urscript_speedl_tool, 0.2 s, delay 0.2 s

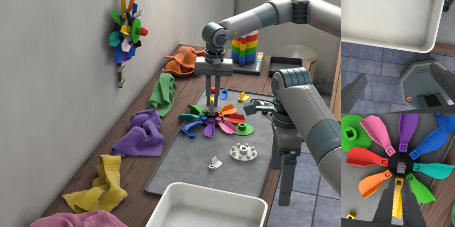R 148 993 1764, 0 100 0, -99 0 11, 15. L 259 820 1074, 0 100 0, 3 0 100, 128. Camera 1048, 0 51 86, 100 0 0

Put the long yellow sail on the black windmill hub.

speedl(in_tool([0.000, -0.001, 0.017, 0.00, 0.00, 0.00]), a=5) # right
rq_move(255) # right
speedl(in_tool([0.000, 0.000, 0.000, 0.00, 0.00, 0.00]), a=5) # left
rq_move(0) # left
